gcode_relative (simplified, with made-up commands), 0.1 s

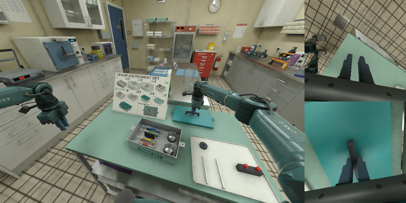R 598 -425 44, 1 0 -100, 88 -47 1, 11. L 562 337 123, 1 0 -100, 99 -11 1, 16. Base. Camera 116 -20 517, 81 -18 -56, -22 -98 0

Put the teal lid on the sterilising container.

T1 G91 G1 X-3.7 Y2.0 Z20.2 A0.0 B0.1 C-0.5 S0.0
